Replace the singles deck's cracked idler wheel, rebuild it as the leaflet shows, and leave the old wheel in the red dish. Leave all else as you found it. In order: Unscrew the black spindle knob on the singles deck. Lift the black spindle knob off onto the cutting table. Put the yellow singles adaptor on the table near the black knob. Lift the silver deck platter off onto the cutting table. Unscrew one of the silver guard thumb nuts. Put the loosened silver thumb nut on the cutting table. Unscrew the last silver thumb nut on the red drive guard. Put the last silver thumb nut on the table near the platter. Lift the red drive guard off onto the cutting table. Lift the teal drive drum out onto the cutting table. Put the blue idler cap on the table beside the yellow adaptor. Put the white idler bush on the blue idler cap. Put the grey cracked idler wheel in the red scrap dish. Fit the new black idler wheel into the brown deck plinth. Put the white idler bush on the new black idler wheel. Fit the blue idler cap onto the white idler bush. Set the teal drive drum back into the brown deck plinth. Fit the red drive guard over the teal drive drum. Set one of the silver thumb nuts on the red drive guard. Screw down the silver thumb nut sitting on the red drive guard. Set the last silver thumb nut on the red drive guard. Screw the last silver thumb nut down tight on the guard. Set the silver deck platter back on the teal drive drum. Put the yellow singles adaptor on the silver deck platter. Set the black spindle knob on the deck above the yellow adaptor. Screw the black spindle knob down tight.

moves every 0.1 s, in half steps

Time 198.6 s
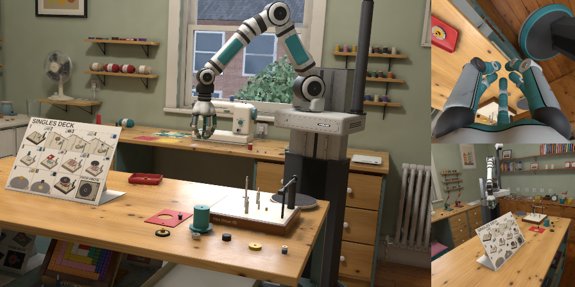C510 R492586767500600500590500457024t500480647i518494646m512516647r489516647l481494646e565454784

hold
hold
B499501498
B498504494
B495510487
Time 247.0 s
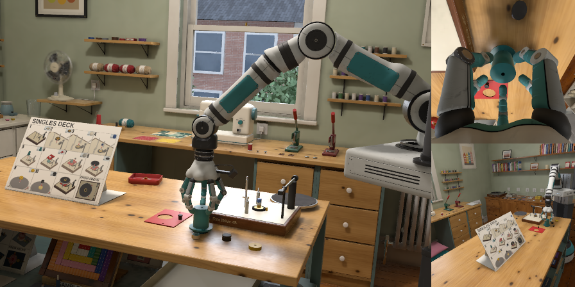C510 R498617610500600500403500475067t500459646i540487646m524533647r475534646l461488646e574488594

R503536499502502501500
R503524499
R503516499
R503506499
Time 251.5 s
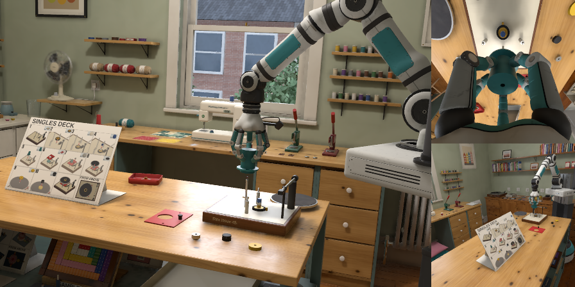C510 R535583647500600500403500476044t500469646i529490645m518523645r483524645l471491645e605459604

R502504501
hold
hold
hold
R503498499
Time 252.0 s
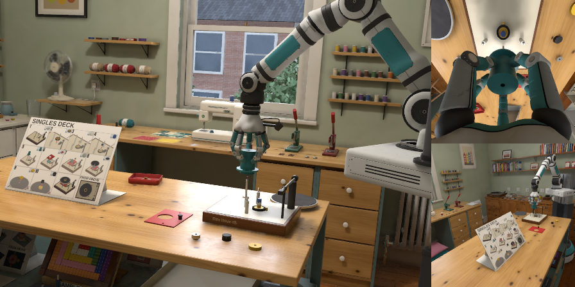C510 R534584647500600500403500476044t500469646i529490645m518523645r483524645l471491645e604460605

R504502498
R504506498
R503508499
R503508499i481505491m488484491r509486493l519505491
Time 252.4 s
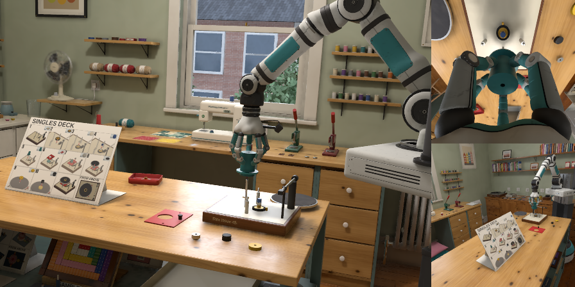C510 R534586647500600500403500476044t500469646i529490645m518523645r483524645l471491645e604460605

R503508499
R504508501
R504508501
R503506499
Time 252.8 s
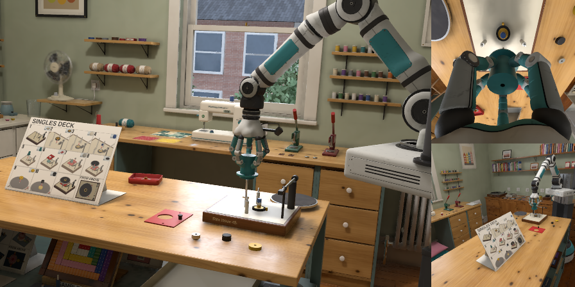C510 R535589647500600500403500476044t500469646i529490645m517524645r482524645l471490645e603461606

R503506499
R503506499
R503508499
R503508499
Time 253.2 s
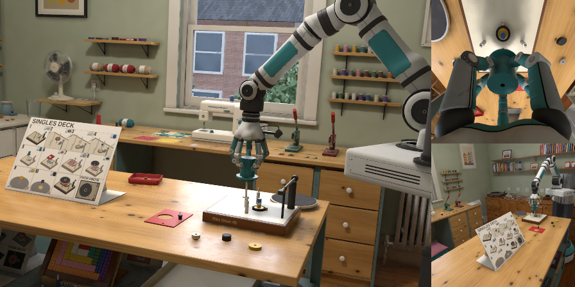C510 R535590647500600500403500476044t500469646i529490645m517524645r482524645l471490645e602462606

R503506499
hold
hold
hold
R503514499
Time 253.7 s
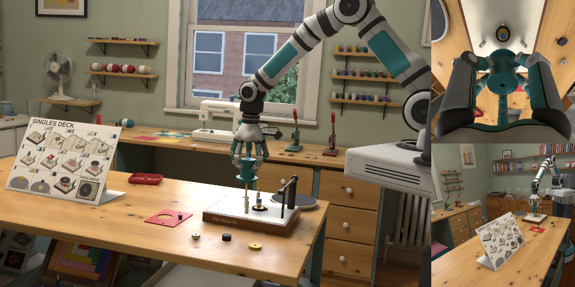C510 R535592647500600500403500476044t500469646i529490645m517524645r482524645l471490645e601462606

R503534499
R503548499
R502550501
R503550499
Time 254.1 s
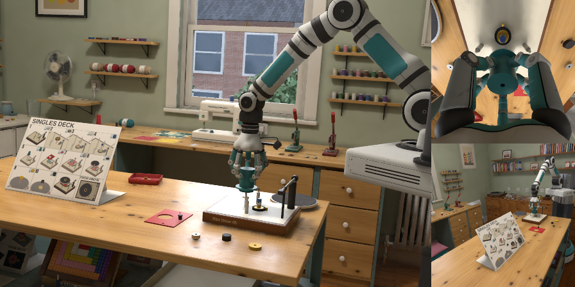C510 R535601647500600500403500476044t500469646i529490645m517524645r482524645l471490645e597467609

R503546499
R503536499
R504524501
R503518499
